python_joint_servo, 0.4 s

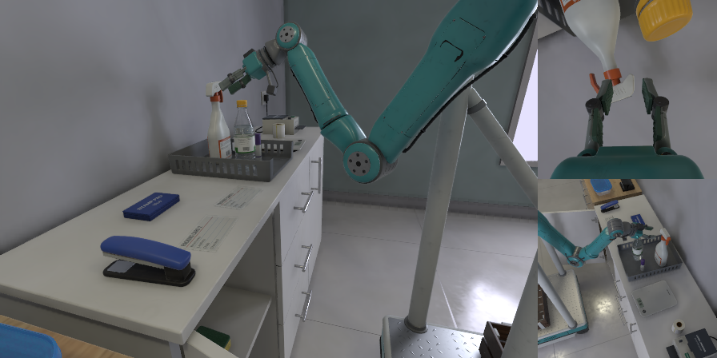R joints 30 26 118 28 -90 -1, 932 -235 622, 86 6 -51, 10 96 27, 42. Camera 529 603 651, 30 -89 -35, -95 -31 -4
arm.servo_j([0.521, 0.459, 2.065, 0.496, -1.573, -0.011])
arm.gripper.move(0.042)

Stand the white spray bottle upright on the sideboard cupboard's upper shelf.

arm.servo_j([0.583, 0.402, 2.022, 0.592, -1.413, -0.358])
